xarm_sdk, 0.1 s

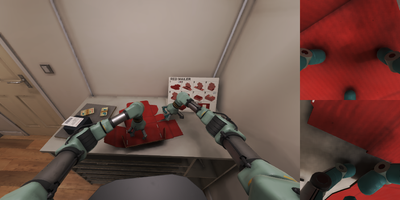R 670 -188 18, 19 37 -91, -21 92 33, 9, tips 0 0 146, 17 9 109, -16 9 109. L 525 29 16, 1 0 -100, -14 99 0, 77, tips 0 49 146, 39 -23 145, -39 -23 145. Base. Camera 109 -9 634, 79 -7 -61, -9 -100 0
right.set_servo_cartesian([669.5, -187.7, 18.4, 160.1, 14.7, -172.2])
right.set_gripper_position(55)
right.move_thumb(0.0, 0.2, 146.4)
right.move_index(16.5, 9.4, 108.5)
right.move_middle(-16.1, 9.1, 108.8)
left.set_servo_cartesian([525.3, 29.2, 16.3, -179.9, 0.3, -172.2])
left.set_gripper_position(459)
left.move_thumb(0.0, 48.7, 146.0)
left.move_index(38.7, -22.6, 145.0)
left.move_middle(-39.4, -22.7, 145.4)
base.move(0.0, 0.0, 0.0)

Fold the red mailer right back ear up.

right.set_servo_cartesian([666.8, -163.5, 25.6, 160.2, 14.7, -172.2])
right.move_index(16.4, 9.4, 108.4)
right.move_middle(-16.3, 9.1, 108.7)
left.set_servo_cartesian([523.4, 31.8, 2.0, -180.1, 0.0, -172.4])
left.set_gripper_position(516)
left.move_thumb(0.0, 50.9, 146.7)
left.move_index(43.9, -25.1, 146.4)
left.move_middle(-44.2, -25.4, 146.5)
